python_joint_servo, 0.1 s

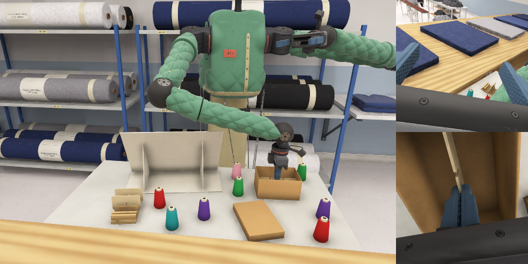R joints 71 17 -103 98 -111 75 2, 639 117 65, 0 0 -100, 100 -10 0, 2. L joints 73 64 -66 137 36 -26 -132, 671 110 612, 64 -76 -7, -76 -64 -10, 110. Torso joints 850. Base. Camera 1626 -235 653, -93 2 -36, 2 100 0
right.servo_j([1.246, 0.289, -1.804, 1.717, -1.944, 1.304, 0.040])
right.gripper.move(0.002)
left.servo_j([1.266, 1.119, -1.146, 2.384, 0.620, -0.455, -2.309])
left.gripper.move(0.110)
torso.move(0.850)
base.move(0.000, 0.000, 0.000)

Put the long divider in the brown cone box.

right.servo_j([1.242, 0.286, -1.806, 1.711, -1.945, 1.302, 0.038])
right.gripper.move(0.014)
